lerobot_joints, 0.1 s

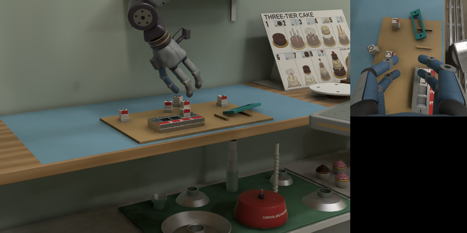R joints -18 50 91 -36 59 -130, 831 51 101, -6 -54 -84, -99 14 -1, 40, tips 18 -28 147, 18 28 146, -18 28 147, -18 -28 146. Torso joints 460. Base. Camera -111 1034 379, 68 -68 -26, -71 -71 -1
{"j1.pos": -17.7, "j2.pos": 50.3, "j3.pos": 91.0, "j4.pos": -35.5, "j5.pos": 59.2, "j6.pos": -130.1, "grip.pos": 32, "thumb_x.pos": 18.4, "thumb_y.pos": -28.1, "thumb_z.pos": 146.5, "index_x.pos": 18.4, "index_y.pos": 27.9, "index_z.pos": 146.4, "middle_x.pos": -18.4, "middle_y.pos": 27.9, "middle_z.pos": 146.7, "ring_x.pos": -18.4, "ring_y.pos": -27.8, "ring_z.pos": 146.3, "t1.pos": 459.9, "forward.pos": 0.0, "left.pos": 0.0, "turn_left.pos": 0.0}

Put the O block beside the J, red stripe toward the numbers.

{"j1.pos": -15.9, "j2.pos": 52.9, "j3.pos": 87.4, "j4.pos": -46.0, "j5.pos": 59.4, "j6.pos": -134.0, "grip.pos": 32, "thumb_x.pos": 18.4, "thumb_y.pos": -28.2, "thumb_z.pos": 146.5, "index_x.pos": 18.4, "index_y.pos": 28.0, "index_z.pos": 146.3, "middle_x.pos": -18.4, "middle_y.pos": 27.1, "middle_z.pos": 146.0, "ring_x.pos": -18.4, "ring_y.pos": -27.6, "ring_z.pos": 146.0, "t1.pos": 459.9, "forward.pos": -0.1, "left.pos": -0.2, "turn_left.pos": 0.0}
